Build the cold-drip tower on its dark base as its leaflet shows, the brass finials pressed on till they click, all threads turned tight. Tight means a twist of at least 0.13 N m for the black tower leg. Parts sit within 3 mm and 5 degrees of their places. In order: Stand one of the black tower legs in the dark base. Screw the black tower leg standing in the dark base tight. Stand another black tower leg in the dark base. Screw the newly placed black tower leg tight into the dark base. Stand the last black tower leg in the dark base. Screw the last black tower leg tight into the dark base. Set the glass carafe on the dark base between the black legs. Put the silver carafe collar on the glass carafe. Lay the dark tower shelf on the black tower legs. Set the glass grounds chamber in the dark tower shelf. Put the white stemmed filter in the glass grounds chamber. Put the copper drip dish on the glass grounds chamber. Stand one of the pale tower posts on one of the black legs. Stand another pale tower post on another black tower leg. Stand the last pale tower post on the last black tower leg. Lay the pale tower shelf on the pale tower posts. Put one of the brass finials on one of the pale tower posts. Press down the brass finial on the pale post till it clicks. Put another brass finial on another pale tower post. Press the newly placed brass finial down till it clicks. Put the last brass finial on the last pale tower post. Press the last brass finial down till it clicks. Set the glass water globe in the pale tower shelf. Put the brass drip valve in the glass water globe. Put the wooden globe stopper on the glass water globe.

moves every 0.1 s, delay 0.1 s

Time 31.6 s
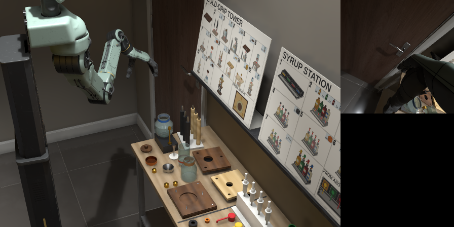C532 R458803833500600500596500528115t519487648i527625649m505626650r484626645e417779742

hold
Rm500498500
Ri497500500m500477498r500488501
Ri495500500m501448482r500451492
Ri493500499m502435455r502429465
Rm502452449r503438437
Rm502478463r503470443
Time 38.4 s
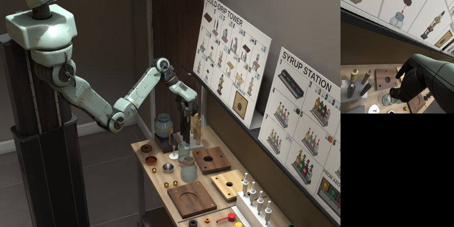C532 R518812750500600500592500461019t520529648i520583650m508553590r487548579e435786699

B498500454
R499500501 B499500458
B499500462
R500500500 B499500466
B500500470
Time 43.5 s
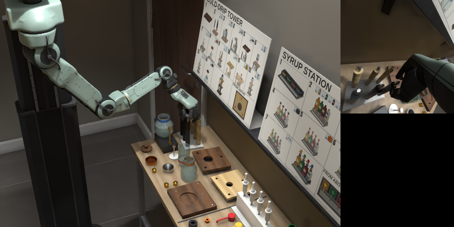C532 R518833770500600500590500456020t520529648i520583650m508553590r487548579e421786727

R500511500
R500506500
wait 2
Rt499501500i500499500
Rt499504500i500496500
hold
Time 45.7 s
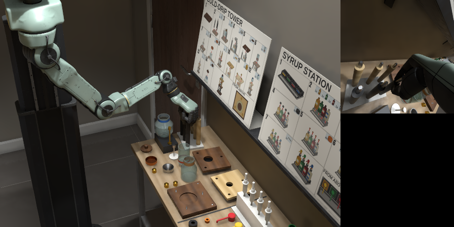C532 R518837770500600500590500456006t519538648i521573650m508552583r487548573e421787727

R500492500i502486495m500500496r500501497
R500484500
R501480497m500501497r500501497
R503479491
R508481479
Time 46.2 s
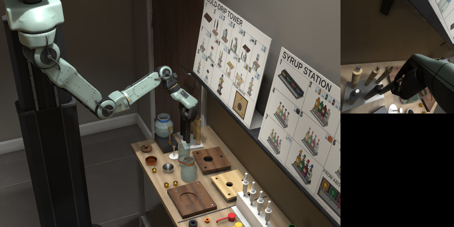C532 R518830769500600500590500456006t519538648i521573650m508553578r487550569e421787727

R512484467m500501498r500502499
R515486458
R517488454
R517490453
R517491452
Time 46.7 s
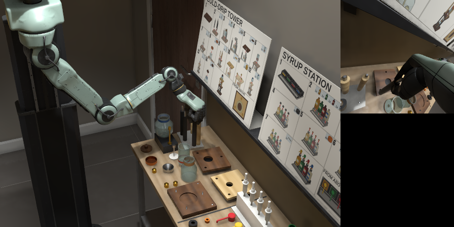C532 R526822748500600501590500456007t519538648i521573650m508554575r486552568e424788719

R516492452
R515494452
R513496451
R511498450
R508500449
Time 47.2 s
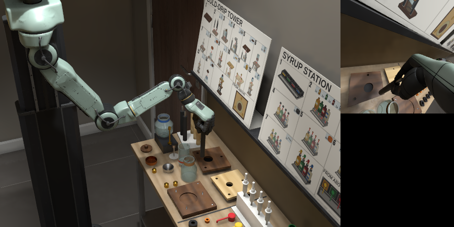C532 R534819721500600501590501456007t519538648i521573650m508554575r486552568e427789708

R504502449
R499505450
R495507450
R492509451
R491511454
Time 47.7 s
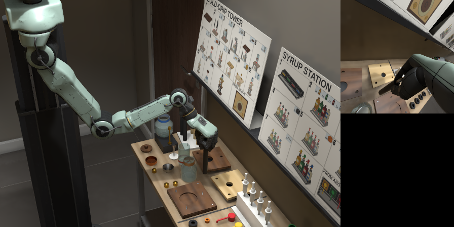C532 R535821693500600501590501456007t519538648i521573650m508554575r486552568e425791696

R493510461
R494510469
R496509479
R498509489
R499505496
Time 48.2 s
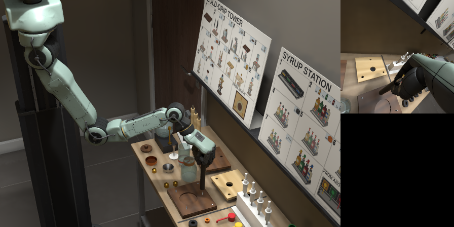C532 R532827676500600501590500456007t519538648i521573650m508554575r486552568e420794689

R499501499
Rt503515496i502487496
hold
hold
hold
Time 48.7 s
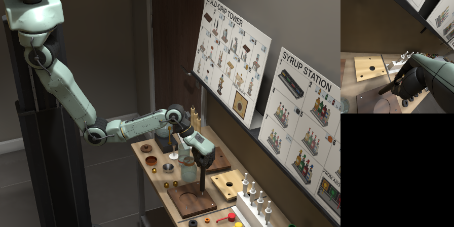C532 R532828675500600500590500456007t520538648i521573650m508554575r486552568e420794689

hold
R501500500
R501503500
R501505501
R501505501
R501505500
R500505500
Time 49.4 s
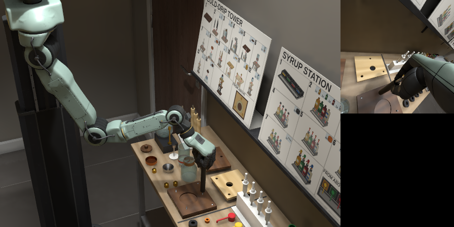C532 R532830675500600500590500456007t520538648i521573650m508554575r486552568e420794689

R499505500
R499505500
R500505500
R500504500
hold
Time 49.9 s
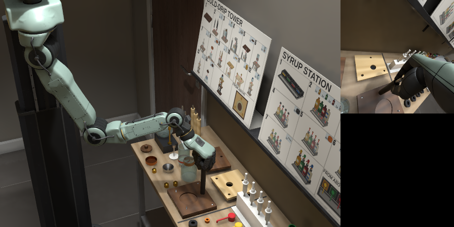C532 R532833675500600500590500456007t520538648i521573650m508554575r486552568e419795689

hold
R500499500
hold
hold
hold
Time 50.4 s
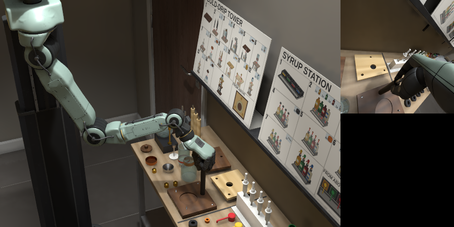C532 R532833675500600500590500456007t519537649i521573650m508554575r486552568e419795689

hold
hold
R501500501t504518495i503484495
Rt504520494i503483494
Rt504521493i503482494
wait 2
Rt501508498i501492498m500500501r500500501
Rt500496500i500504500m500500503r500499502
Rt498495500i502504500r500499503
R500500501t493498500i507503500m500500504r500499503
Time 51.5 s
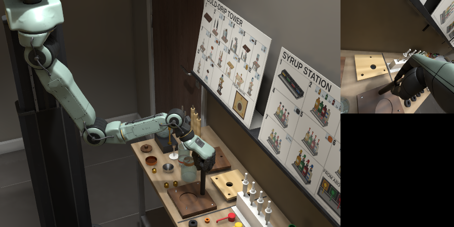C532 R532833675500600500590500456010t519535649i521574650m508554577r487551569e419795689

Rt488503500i512498500r500500503
Rt486507500i514493500m500500503
Rt490509500i509492500r500500502
Rt499510500i501490499
Rt508513499i494487497m500500501
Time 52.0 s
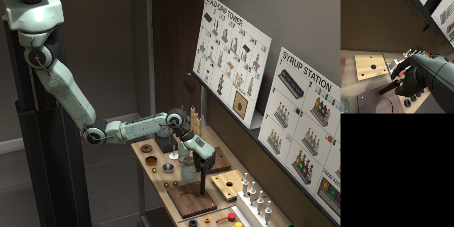C532 R532833676500600500590500456002t504540649i537569650m508554581r487551573e419795689

Rt513515498i492485495r500500501
Rt515510499i495490496
Ri495491496m500500501
Rt514509498
Rt514510497i494490495
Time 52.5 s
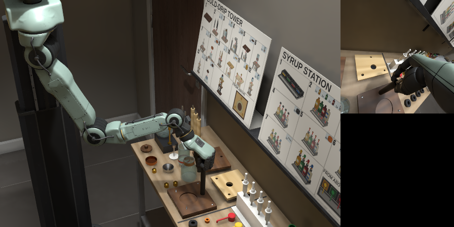C532 R532833676500600500590500456000t508543649i533567650m508554582r487551574e419795689

Rt514512495i494489494r500500501
Rt514514495i494488494
Rt513516494i495486494
hold
Rt510518494i499485495m500500501
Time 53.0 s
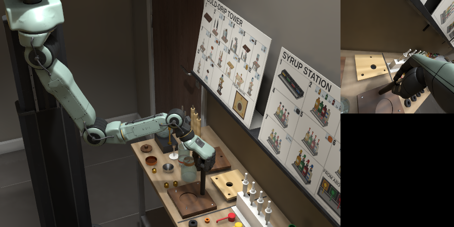C532 R532834675500600500590500456006t517537649i524571650m508554583r486551575e419795689

Rt503500499i498502500
Rt502497499i499505500
Rt501496500i499505500
Rt496498500i504503500
Rt489501500i510499500
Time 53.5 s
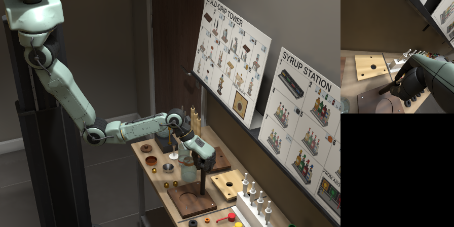C532 R532833676500600500590500456012t521534648i521576650m508554584r486551575e419795689

Rt484506500i514494500
Rt486508500i513492500
Rt494510500i505491499
Rt505512499i497488497
Rt512515498i492485495
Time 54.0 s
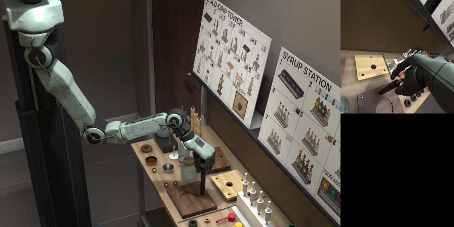C532 R532833676500600500590500456000t504542649i536568650m508554584r486551575e419795689

Rt515510499i494489497
hold
Rt514509498i496491496
Rt513511497i494490495
Rt514512496
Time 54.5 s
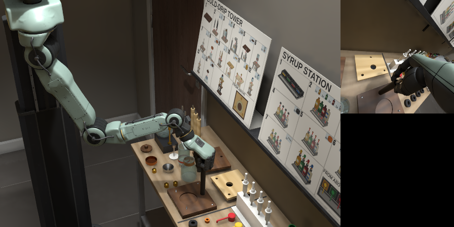C532 R532833675500600500590500456000t509542649i533566650m508554584r486551575e419795689

Rt514513495i494489494
Rt514515495i495487494
Rt513516494i495486494
hold
Rt505500499i498501500
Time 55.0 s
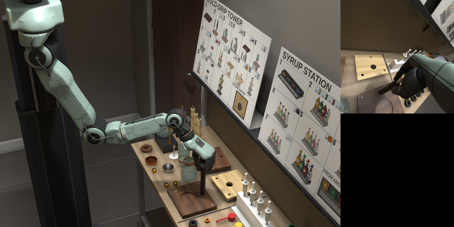C532 R532833675500600500590500456007t518537649i522572650m508554584r486551575e419795689

Rt502498499i499504500
Rt501496500i499505500
Rt498497500i501504500
Rt492500500i508501500
Rt485504500i513496500
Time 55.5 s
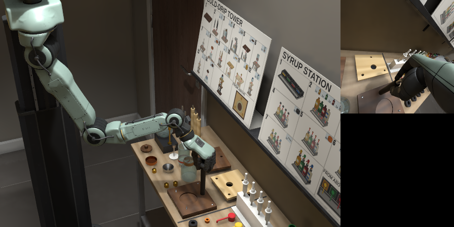C532 R532833676500600500590500456013t520533649i521577650m508554584r486551575e419795689

Rt484508500i514492500
Rt491509500i509491500
Rt501512499i500490498
Rt510514498i494486496
Rt513515498i492485495
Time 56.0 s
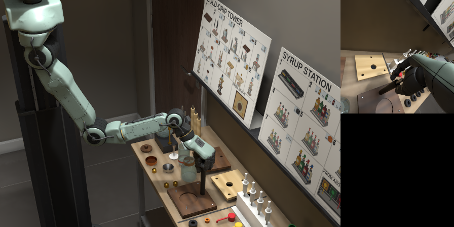C532 R532833676500600500590500456000t505543649i535566649m508554584r486551575e419795689

Rt514509499i494490497
Rt514509499
Rt514510498
Rt514512497i495490495
Rt514513495i494489494
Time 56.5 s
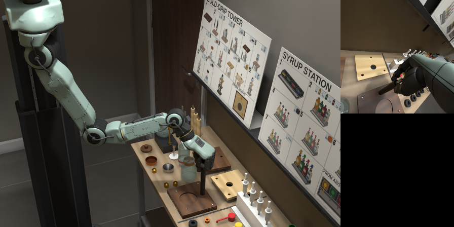C532 R532833675500600500590500456000t509541649i532567650m508554584r486551575e419795689

Rt515514495i494488494
Ri496486494
Rt512517494i498485494
Ri499485495
Rt504499499i498503500
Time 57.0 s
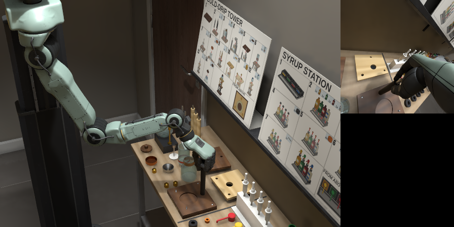C532 R532833675500600500590500456007t519537649i523572650m508554584r486551575e419795689

Rt502496500i498505500
Rt500496500
Rt494498500i505502500
Rt487502500i511498500
Rt484507500i515494500
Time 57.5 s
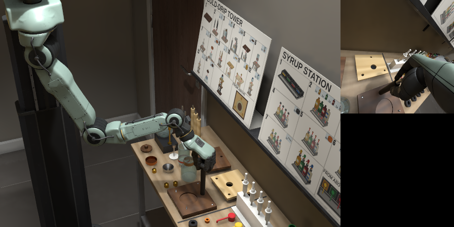C532 R532833676500600500590500456013t518533649i524576650m508554584r486551575e419795689

Rt488509500i512492500
Rt497510500i504491499
Rt507513499i496487497
Rt512515498i492485495
Rt514510498i494490496
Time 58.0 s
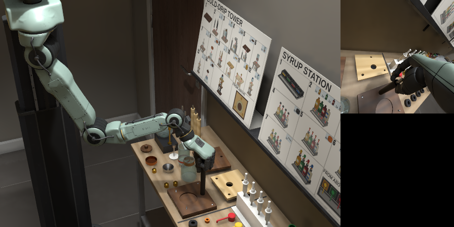C532 R532833676500600500590500456000t506543649i535565649m508554584r486551575e419795689

hold
Rt514510498i494491496
Rt514511497i494490495
Rt515513496i494490495
Rt514514495i495488494
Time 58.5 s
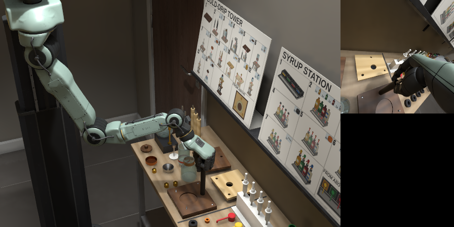C532 R532833676500600500590500456002t510540649i530568650m508554584r486551575e419795689

Rt513516494i495487494
Rt512517494
Ri498485495
Rt503500499i498501500
Rt501497499i498504500
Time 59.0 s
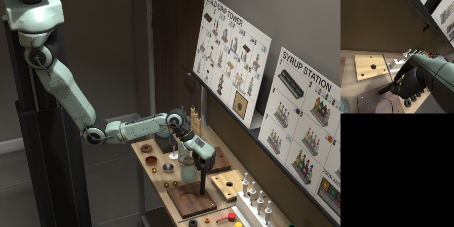C532 R532834675500600500590500456007t521537649i522572650m508554584r486551575e419795689

Rt500496500i499505500
Rt496497500i502503500
Rt490500500i509500500
Rt484505500i514495500
Rt485509500i514492500
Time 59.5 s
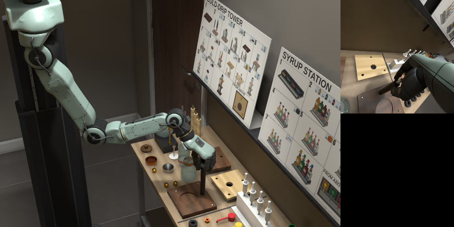C532 R532833676500600500590500456012t515533649i526576650m508554584r486551575e419795689

Rt492510500i507492499
Rt503512499i498489498
Rt511514498i493486495
Rt513514497i493485495
Rt514509499i495490497
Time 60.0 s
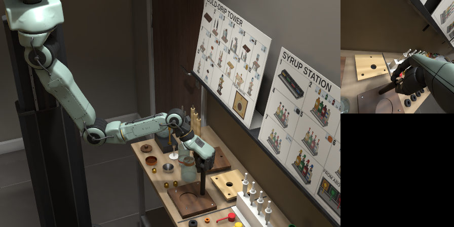C532 R532833676500600500590500456000t506544649i534565649m508554584r486551575e419795689

Rt515509498i495491496
Rt515510498i494491495
Rt515512497i494490495
Rt514513496i494489495
Rt514514495i495487495
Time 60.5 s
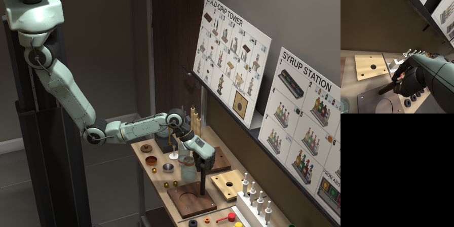C532 R532833675500600500590500456003t511540649i529569650m508554584r486551575e419795689

Rt513516494i495486494
Rt512517494
Ri500485495
Rt503499499i500503500
Rt501496500i499505500
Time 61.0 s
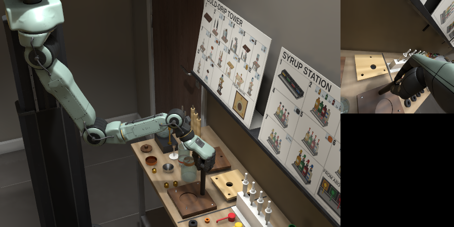C532 R532833675500600500590500456007t521537649i521572650m508554584r486551575e419795689

Rt498496500i500505500
Rt492498500i506502500
Rt486503500i512497500
Rt485508500i515493500
Rt489509500i510492500
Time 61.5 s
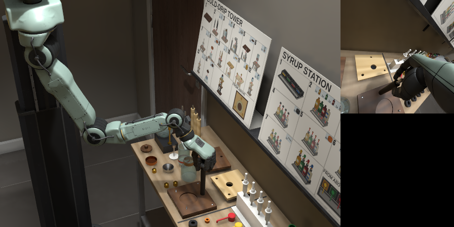C532 R532833676500600500590500456011t511534649i530575650m508554584r486551575e419795689

Rt499511499i502490498
Rt508513498i494487496
Rt513515498i492484495
Rt514509499i494490497
Rt514509499i495491497
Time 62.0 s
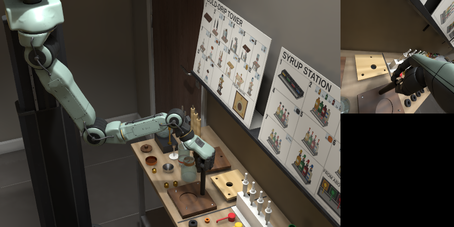C532 R532833676500600500590500456000t506543649i533565650m508554584r486551575e419795689

Rt514510498i495491496
Rt514512497i495490495
Rt515513495i495489494
Rt515515495i495488494
Ri496487494
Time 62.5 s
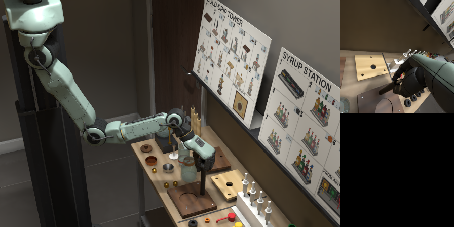C532 R532833675500600500590500456004t512539649i528570650m508554584r486551575e419795689

Rt512517495i497486495
hold
Rt504500499i497502500
Rt502496499i498504500
Ri499505500
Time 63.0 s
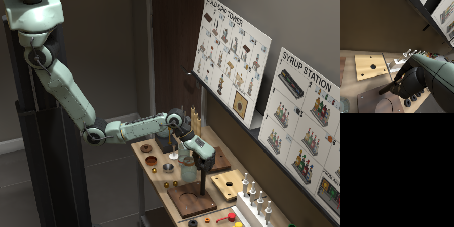C532 R532833675500600500590500456008t521536649i521573650m508554584r486551575e419795689

Rt496497500i504503500
Rt489501500i510499500
Rt484506500i514494500
Rt486509500i513492500
Rt494510500i505491499
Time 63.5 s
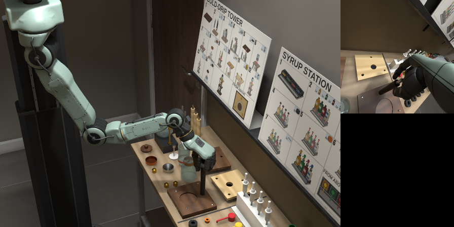C532 R532833676500600500590500456008t508536649i533573650m508554584r486551575e419795689

Rt505512499i498488497
Rt512515498i493485495
Rt515510499i494489497
Ri494491497
Rt514509498i494491496
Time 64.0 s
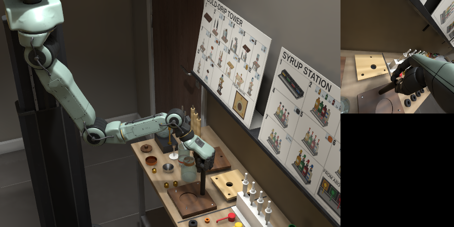C532 R532833676500600500590500456000t507543649i534565650m508554584r486551575e419795689

Rt513511497i494490495
Rt514513496i494489495
Rt514514495i494488494
Rt514516494
Rt513517494i496486494
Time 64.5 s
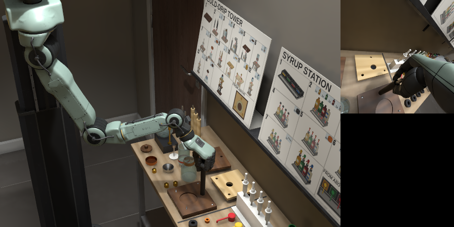C532 R532833676500600500590500456005t514538649i526570650m508554584r486551575e419795689

Rt511518494
Rt504501499i497501500
Rt502498499i499504500
Rt501496499i500505500
Rt498497500i502503500
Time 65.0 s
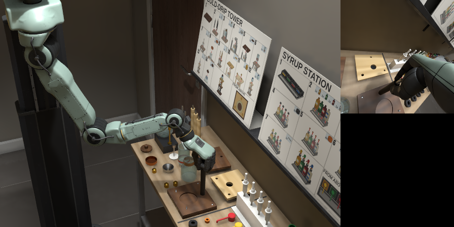C532 R532833676500600500590500456010t521535648i521575650m508554584r486551575e419795689

Rt491499500i507501500
Rt485504500i513496500
Rt484508500i514493500
Rt491509500i509492499
Rt501512500i500489498
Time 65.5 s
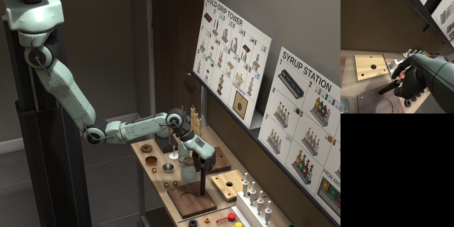C532 R532833676500600500590500456006t505538649i535572650m508554584r486551575e419795689

Rt510514498i494486496
Rt513515498i492485496
Rt514509499i494490497
Rt514509499i495491496
Rt514511497i495490495
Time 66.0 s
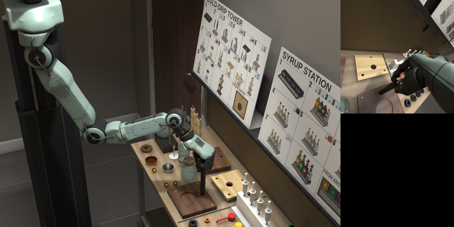C532 R532833676500600500590500456000t507542649i532566650m508554584r486551575e419795689

Rt514512496
Rt514513495i494489494
Rt514515495i494488494
Rt514516495
Ri497486495
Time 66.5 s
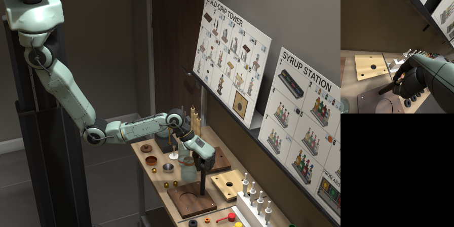C532 R532833676500600500590500456006t515538649i525571650m508554584r486551575e419795689

Rt510518494
Rt504499499i498502500
Rt502496499i499505500
Rt499496500
Rt494498500i505502500
